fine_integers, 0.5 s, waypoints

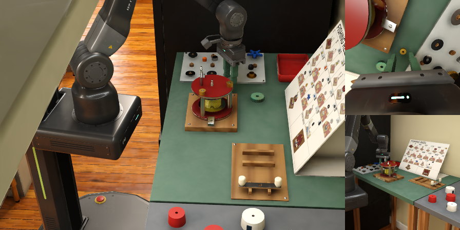R 456 213 48, 0 -1 -100, -63 77 -1, 35. Base. Camera 729 -1367 1041, -24 78 -58, 96 26 -4
45615,21264,4757,10561,-29538,120,3456,0,0,0

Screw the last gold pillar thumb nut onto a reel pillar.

45539,21387,560,10595,-29547,112,3456,-23,10,0
